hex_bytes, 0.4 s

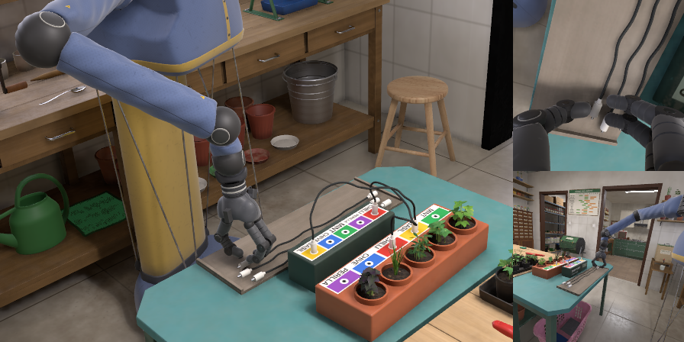R -97 1070 1535, 9 99 -11, 84 -13 -52, 21, tips 0 -23 158, 15 21 160, -15 21 160. Base. Camera 1878, -3 47 88, 100 7 0

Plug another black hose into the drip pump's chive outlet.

8077EC888800800800DC2800800800800800800800800800800800800
